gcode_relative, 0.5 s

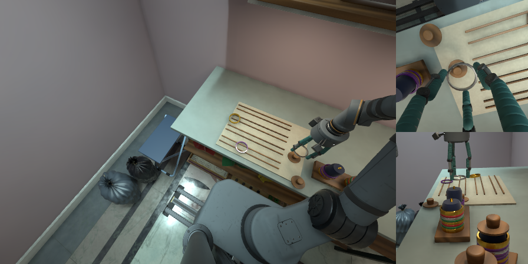R 486 -103 115, -1 0 -100, -43 90 1, 67. Base. Camera -2 201 787, 43 24 -87, 49 -87 0

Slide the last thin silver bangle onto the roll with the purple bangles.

G91 G1 X-4.3 Y-112.4 Z20.2 A0.4 B-0.1 C0.2 S63.5
